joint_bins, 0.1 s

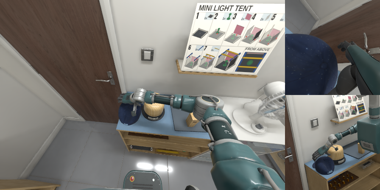R joints 69 20 -94 89 49 -41 -3, 562 118 113, 37 -8 -92, 20 98 -1, 96, tips 16 -36 106, 21 130 107, 4 130 108, -12 131 105, -31 125 83. Torso joints 839. Base. Camera 133 1 708, 66 3 -75, 4 -100 0

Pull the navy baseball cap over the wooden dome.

125 127 127 124 126 131 127 255 128 128 128 128 128 128 128 128 128 128 128 128 128 128 128 128 128 128 128
